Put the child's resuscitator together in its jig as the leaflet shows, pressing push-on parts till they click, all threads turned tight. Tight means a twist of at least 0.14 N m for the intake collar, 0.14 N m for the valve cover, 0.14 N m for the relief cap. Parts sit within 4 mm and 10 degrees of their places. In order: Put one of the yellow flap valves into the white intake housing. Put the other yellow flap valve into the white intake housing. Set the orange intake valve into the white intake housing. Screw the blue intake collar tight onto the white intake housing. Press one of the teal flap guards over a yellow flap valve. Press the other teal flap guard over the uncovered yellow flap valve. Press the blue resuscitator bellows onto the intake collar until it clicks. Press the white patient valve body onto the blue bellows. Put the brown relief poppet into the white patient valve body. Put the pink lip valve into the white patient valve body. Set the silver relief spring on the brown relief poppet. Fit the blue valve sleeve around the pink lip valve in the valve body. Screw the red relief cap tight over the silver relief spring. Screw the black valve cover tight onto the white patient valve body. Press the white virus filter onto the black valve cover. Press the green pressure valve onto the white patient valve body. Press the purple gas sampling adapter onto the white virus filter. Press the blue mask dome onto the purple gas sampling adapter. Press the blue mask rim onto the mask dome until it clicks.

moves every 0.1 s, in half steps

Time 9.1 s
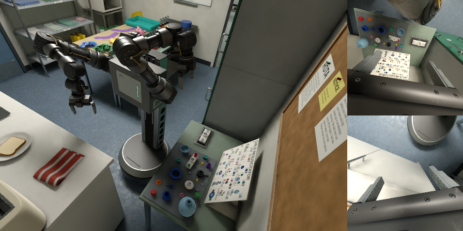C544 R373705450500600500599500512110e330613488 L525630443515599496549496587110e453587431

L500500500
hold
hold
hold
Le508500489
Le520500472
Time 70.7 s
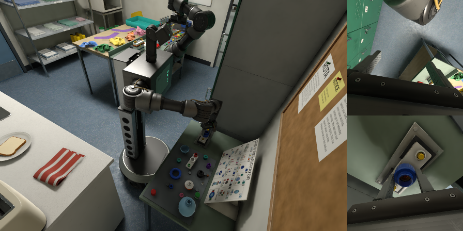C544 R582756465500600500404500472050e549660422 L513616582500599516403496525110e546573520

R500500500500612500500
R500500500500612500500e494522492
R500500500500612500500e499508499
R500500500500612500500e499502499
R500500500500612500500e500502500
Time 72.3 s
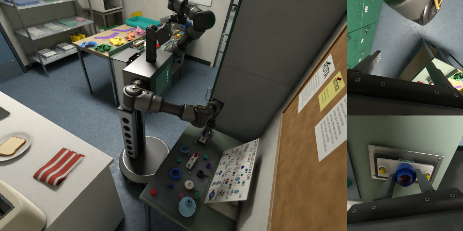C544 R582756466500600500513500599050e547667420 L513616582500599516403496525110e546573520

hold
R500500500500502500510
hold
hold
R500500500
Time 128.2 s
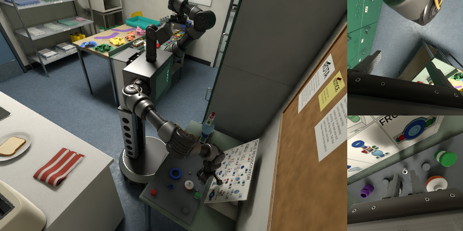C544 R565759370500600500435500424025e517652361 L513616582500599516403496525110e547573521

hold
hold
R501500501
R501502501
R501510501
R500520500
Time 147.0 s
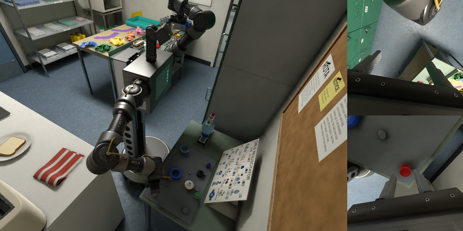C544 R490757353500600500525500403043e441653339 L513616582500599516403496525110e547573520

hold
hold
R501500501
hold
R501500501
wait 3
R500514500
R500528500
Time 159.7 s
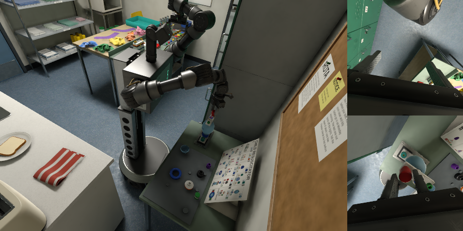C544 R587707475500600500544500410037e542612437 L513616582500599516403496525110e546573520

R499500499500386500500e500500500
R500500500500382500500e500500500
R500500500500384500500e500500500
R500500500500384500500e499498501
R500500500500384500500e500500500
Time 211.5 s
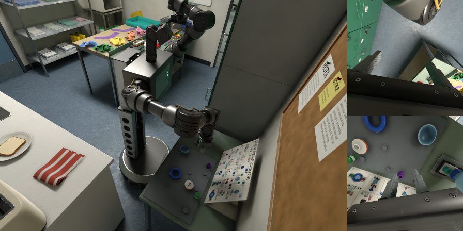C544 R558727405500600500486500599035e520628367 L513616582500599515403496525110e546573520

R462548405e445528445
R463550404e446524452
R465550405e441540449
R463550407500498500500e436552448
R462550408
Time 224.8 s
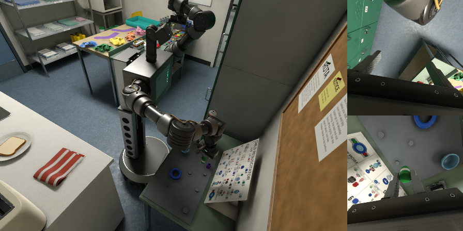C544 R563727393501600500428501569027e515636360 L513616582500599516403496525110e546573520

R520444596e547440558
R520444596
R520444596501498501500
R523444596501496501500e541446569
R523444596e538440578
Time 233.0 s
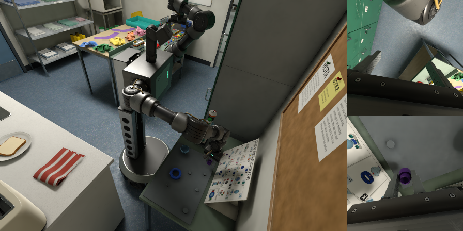C544 R580753404501600500424500565028e534650380 L513616582500599516403496525110e546573520

R503406565e511432523
R503408571e513436530
R503408574
R503408571
R503408574
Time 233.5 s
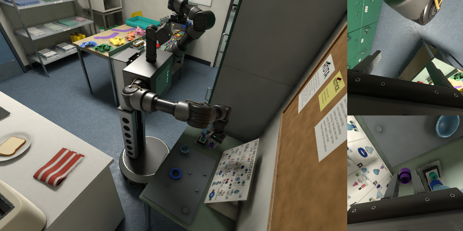C544 R580729422500600500424500565028e536633387 L513616582500599516403496525110e546573520

R503408574
R503410574
R503410574e506438551
R503410574
R503410576e499432564
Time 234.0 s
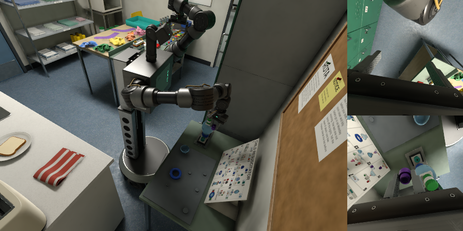C544 R581705441500600500424500565028e538618399 L513616582500599516403496525110e547573520

R503418579e496432572
R504422583e497442576
R504434589e500458576
R503452588e503474574
R503482565
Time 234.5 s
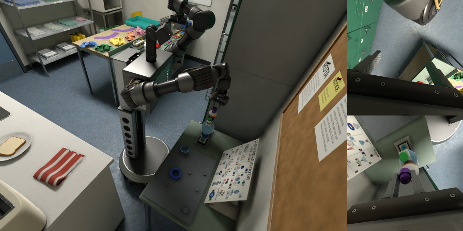C544 R581689462500600500424500565028e537605418 L513616582500599516403496525110e546573520

R503508537
R501516513
R500508503
hold
hold
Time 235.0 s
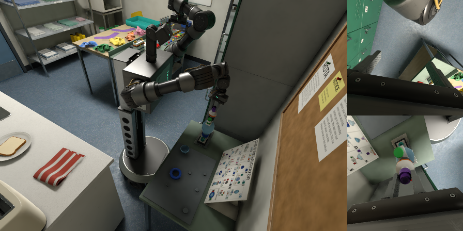C544 R581691465500600500424500565028e539606422 L513616582500599516403496525110e546573520

hold
R500510500
R501522499
R500528497
R499526499
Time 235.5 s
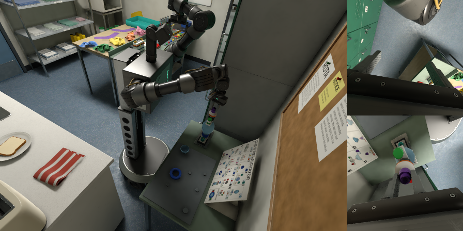C544 R582694465500600500424500565028e540608422 L513616582500599516403496525110e546573520

R497526500
R500528500
R500532500
R501536499
R501534499
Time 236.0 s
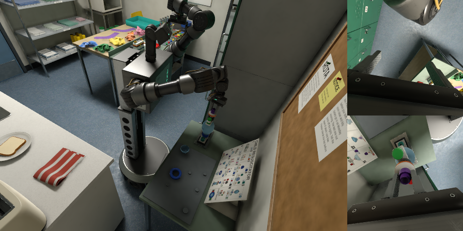C544 R581696466501600500424501565028e540610421 L512616582500599515403496525110e547573520

R500526497
R499514499
R501502499
R501498499
hold
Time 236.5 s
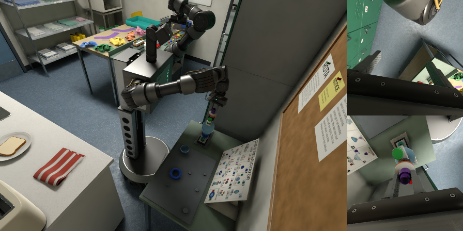C544 R582696465500600500424500565028e540610421 L513616582500599516403496525110e546573520

hold
hold
hold
hold
R499498499500500500510
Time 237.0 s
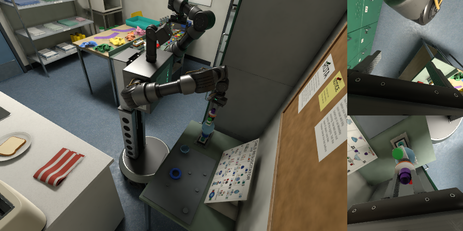C544 R582696465500600500424500565028e540610421 L513616582500599516403496525110e546573520

hold
hold
hold
hold
hold
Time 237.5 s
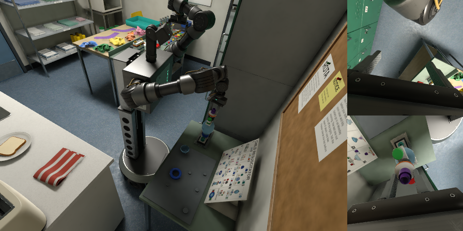C544 R581696465501600500424500565038e540610421 L513616582500599516403496525110e546573520

R500490500
R500470500
R489456492
R470454476e473458473
R455482460e469460455
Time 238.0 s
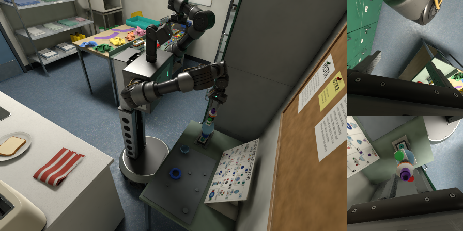C544 R578688462501600500424501565038e537605418 L513616583500599515403496525110e546573520

R445528451e479488439
R442566448e493522431
R443582449e501540431
R446584452500500503537
R446586455
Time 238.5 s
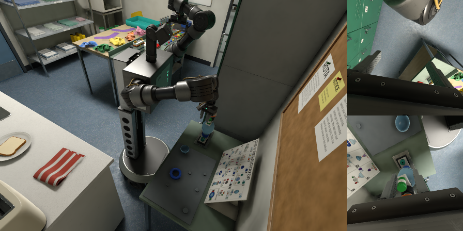C544 R564705449500600500424500565038e535609402 L513616582500599516403496525110e546573520

R446588455
R448586456
R448586456e500556455
R449586458e499558459
R450586456e496562456
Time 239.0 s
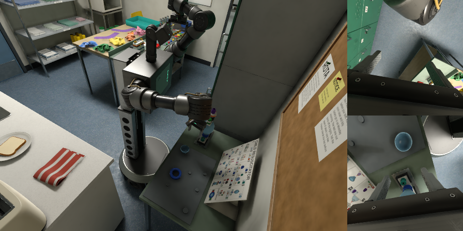C544 R550728438500600500424500565075e535624390 L513616582500599516403496525110e546573520

R449586458e494568460
R452586458e491570460
R456586462e491572466
R466574472
R479556482
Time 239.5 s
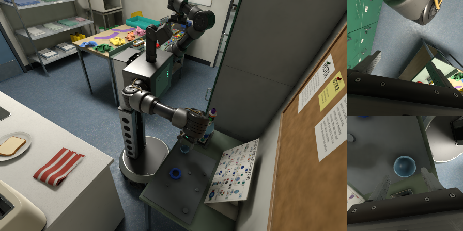C544 R540749429500600500424500565075e533642380 L513616582500599516403496525110e546573520

R492532492
R499512499
hold
hold
R500500500
R500502500
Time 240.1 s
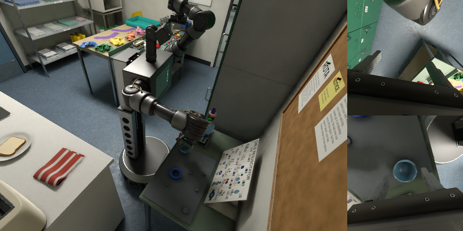C544 R539752428500600500424500565075e533645379 L513616582500599516403496525110e546573520

R500514500
R500526500
R500532500
R499528499
R499516499
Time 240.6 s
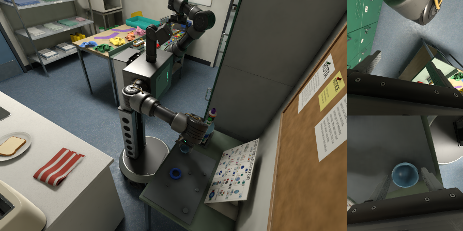C544 R539758428500600500424500565075e533651380 L513616582500599516403496525110e546573520

hold
hold
R499500501500500500460
R500500500500500500460
R500500500500500500460
R500498500500500500460
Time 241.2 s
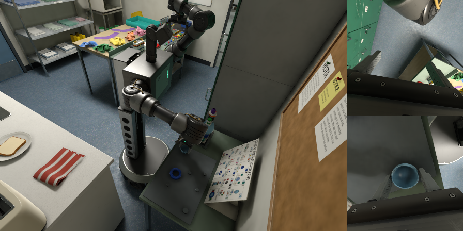C544 R539758428500600500424500565061e533651379 L513616582500599516403496525110e546573520

R500498500500500500460
R501500501500500500490
R501496501500500500490
R501478501500500500490
R504452504e500454500
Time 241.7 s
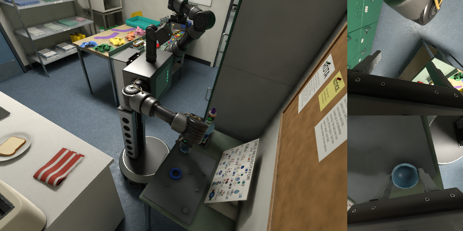C544 R539756428500600500424500565061e533650380 L513616582500599516403496525110e546573520

R514426514e506432514
R530406527e509416525
R541400535500500500500e507414530
R545400540e506416537
R547400541
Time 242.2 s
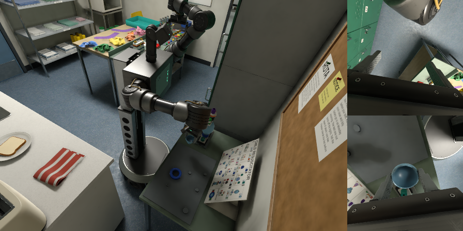C544 R547734435500600500424500565061e535630385 L513616582500599516403496525110e546573520

R547402541
R548400540
R547402541
R548402542e493430547
R548402542
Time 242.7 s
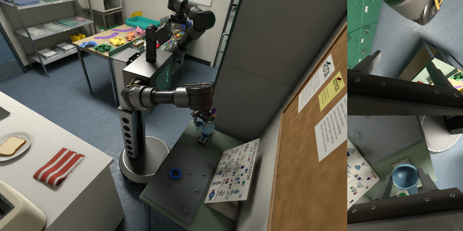C544 R559708445500600500424500565061e534612396 L513616582500599516403496525110e546573520

R548402542
R550402544
R552404544
R555410547
R561426552e499464586
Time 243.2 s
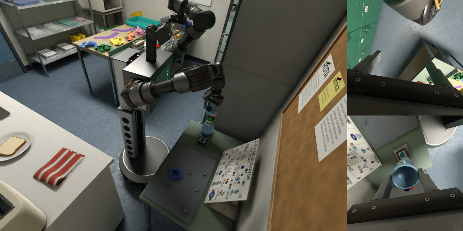C544 R572684457500600500424500565061e532598411 L513616582500599516403496525110e547573520

R562450554e504480592
R547486541
R525514523
R510520504
hold
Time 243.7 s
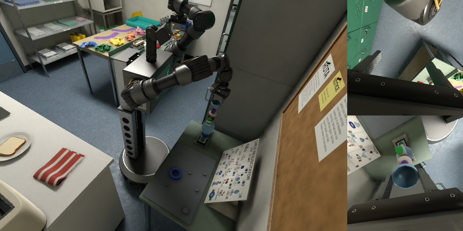C544 R582680466500600500424500565061e534598425 L513616583500599515403496525110e546573520

hold
hold
hold
hold
R500512500
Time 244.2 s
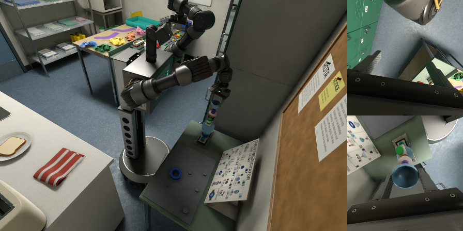C544 R582680465500600500424500565061e534598425 L513616583500599515403496525110e546573520

R499522499
R497526500
R499524501
R500522500
R500520500
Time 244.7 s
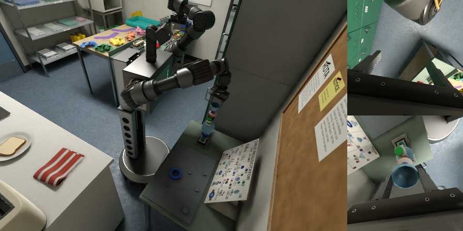C544 R581685465500600500424500565061e536601424 L513616582500599516403496525110e546573520

R500524500
R501530499
hold
hold
R501514499
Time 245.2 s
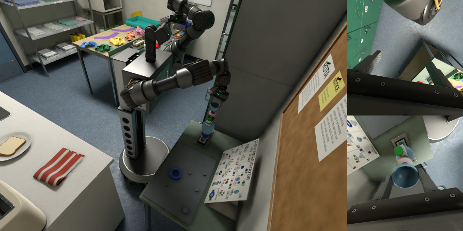C544 R581685466501600501424500565061e536601423 L512616583500599515403496525110e546573520

R501502499
R501500499
hold
hold
hold
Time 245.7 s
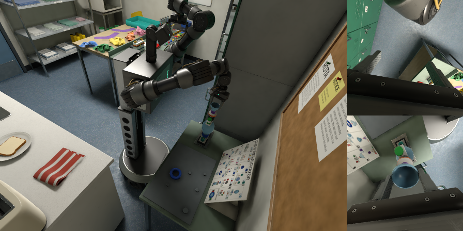C544 R581685466500600501424500565060e536601423 L513616582500599516403496525110e546573520

hold
hold
R500498500500500500510
hold
hold
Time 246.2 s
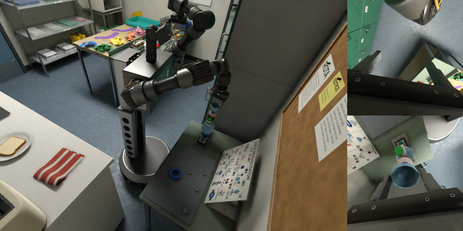C544 R581685466500600501424500565070e536601423 L513616582500599516403496525110e546573520

hold
R499490499
R500468497
R487460482
R466472455e473470451
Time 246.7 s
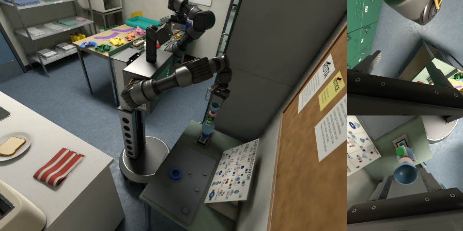C544 R580680463500600500424500565070e534598422 L513616583500599515403496525110e546573520

R449506432
R445540422
R445564425500500500518
R448572428
R448574431e487536422
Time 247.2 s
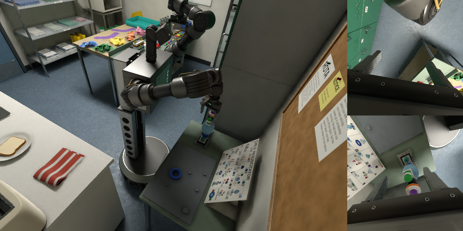C544 R566692444501600500424501565089e529601400 L513616582500599516403496525110e546573520

R448572431500500503500e486538426
R448570431e483538429
R448574428
R448574428
R448574428
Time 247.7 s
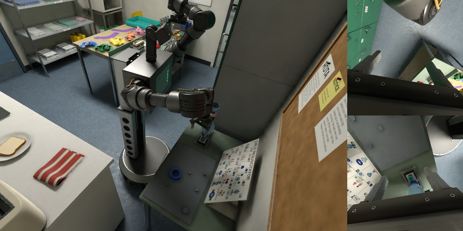C544 R553711426500600501424500565088e525612381 L513616582500599516403496525110e546573520

R448572431
R448572431e467548439
R446572429
R449572429
R449572429
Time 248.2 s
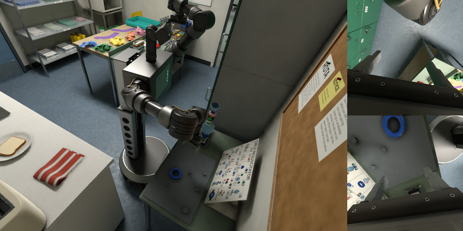C544 R540729408500600501424500565088e516626364 L513616582500599515403496525110e546573520

R448574428e441576432
R448572431e436578439
R448572431e428576442
R449574432e424576449 Le499502499
R453572436
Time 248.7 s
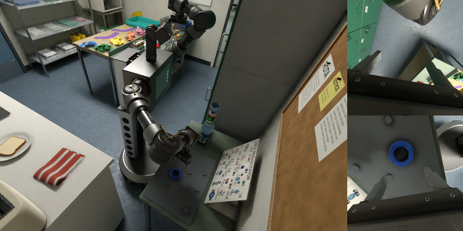C544 R527749390500600501424499565088e499645349 L513616582500599516403496525110e547573521

R463566452
R479550470
R490534487
R497516497
hold
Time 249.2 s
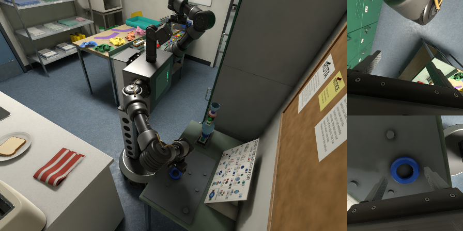C544 R523758384500600500424500565088e491653345 L513616582500599516403496525110e546573520

hold
hold
R500512500
R501526499
R500532500
R501526501
